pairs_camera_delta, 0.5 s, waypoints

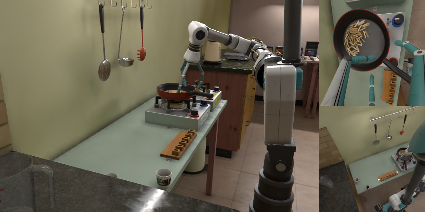R 134 -111 1507, -19 84 51, 57 51 -64, 101, tips 0 8 193, 71 41 199, -70 40 200. Camera 1357, 1 -95 -31

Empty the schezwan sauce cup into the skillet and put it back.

position x=-8 y=-6 z=-23 rotation rx=-1.5 ry=+1.6 rz=+0.0 grip=-32 thumb thumb_x=+0 thumb_y=-48 thumb_z=+6 index index_x=-32 index_y=-19 index_z=+0 middle middle_x=+32 middle_y=-18 middle_z=-1
